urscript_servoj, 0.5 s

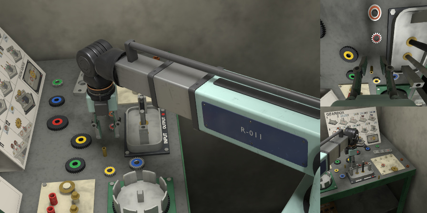R joints 8 83 94 89 0 -83 46, 683 -88 41, 0 0 -100, -81 -59 0, 35. Torso joints 715. Base. Camera -43 654 934, 47 -63 -62, -83 -56 -5
servoj([0.1372, 1.4514, 0.094, 0.089, -0.0044, -1.4501, 0.8080])
rq_move(163)
set_torso([0.715])
set_base([0.000, 0.000, 0.0000])

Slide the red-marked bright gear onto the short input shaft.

servoj([0.1658, 1.4698, 0.100, 0.096, -0.0045, -1.4702, 1.2785])
